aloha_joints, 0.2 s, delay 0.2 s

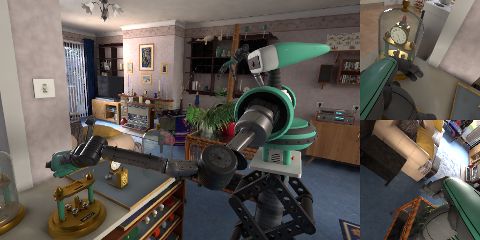R joints 95 75 -30 99 -97 115 -163, 380 -426 1322, -1 -1 -100, 100 -1 -1, 96, tips 15 -12 123, 21 106 124, 4 106 125, -13 107 122, -28 104 102. L joints 20 65 5 66 92 -45 26, 570 597 1018, 55 -57 -62, -72 -69 0, 70, tips 15 -6 125, 24 -90 126, 6 -91 125, -10 -40 66, -22 -39 59. Torso joints 287. Base. Camera -65 957 1332, 49 -84 -22, -86 -51 4
[0.341, 1.128, 0.088, 1.154, 1.600, -0.786, 0.462, 0.73, 0.015, -0.006, 0.125, 0.024, -0.090, 0.126, 0.006, -0.091, 0.125, -0.010, -0.040, 0.066, -0.022, -0.039, 0.059, 1.657, 1.314, -0.531, 1.723, -1.685, 2.012, -2.840, 1.00, 0.015, -0.012, 0.123, 0.021, 0.106, 0.124, 0.004, 0.106, 0.125, -0.013, 0.107, 0.122, -0.028, 0.104, 0.102, 0.287, 0.000, 0.000, 0.000]

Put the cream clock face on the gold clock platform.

[0.582, 1.061, -0.173, 1.231, 1.420, -0.887, 0.488, 0.38, 0.015, -0.022, 0.125, 0.024, -0.071, 0.126, 0.006, -0.071, 0.125, -0.010, -0.040, 0.065, -0.021, -0.039, 0.059, 1.658, 1.314, -0.530, 1.722, -1.685, 2.012, -2.840, 1.00, 0.015, -0.012, 0.123, 0.021, 0.106, 0.124, 0.004, 0.106, 0.125, -0.013, 0.107, 0.122, -0.028, 0.104, 0.102, 0.287, 0.000, 0.000, 0.000]
